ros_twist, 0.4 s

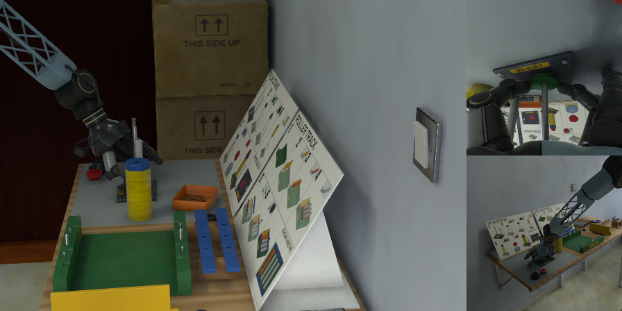R 407 753 25, 52 5 -85, -5 100 3, 47, tips 0 -36 158, 30 111 168, 0 34 160, -30 111 168. Camera 1217 -962 723, -29 90 -32, 95 30 -1

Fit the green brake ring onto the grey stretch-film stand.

twist: {linear: {x: 0.000, y: 0.000, z: 0.011}, angular: {x: 0.00, y: 0.00, z: 0.00}}
gripper: {position: 0.050}
thumb: {thumb_x: 0.000, thumb_y: -0.007, thumb_z: 0.006}
index: {index_x: 0.000, index_y: 0.000, index_z: 0.000}
middle: {middle_x: 0.000, middle_y: 0.011, middle_z: 0.006}
ring: {ring_x: 0.000, ring_y: 0.000, ring_z: 0.000}
